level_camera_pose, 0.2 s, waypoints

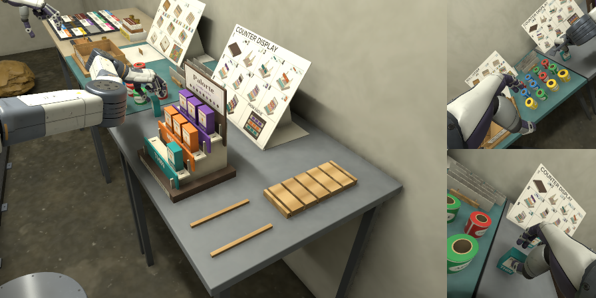R -247 590 1127, 29 95 12, 88 -31 35, 35, tips 15 22 124, 24 72 126, 6 72 126, -10 40 66, -21 39 60. L -621 391 1233, 17 98 6, -92 18 -36, 76, tips 15 -1 125, 24 -92 125, 6 -92 125, -10 -40 66, -21 -39 59. Base. Camera 664, 0 59 81, 100 0 0
R438647532529595512588469535035t500500500i500500500m500500500r500500500l500500500 L345598558517598506408518464076t500500500i500500500m500500500r500500500l500500500 B500500500

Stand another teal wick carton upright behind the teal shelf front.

R438650531529595512588469535025t500504501i500494500m500493500 L345598558517598506408518466075t501499500
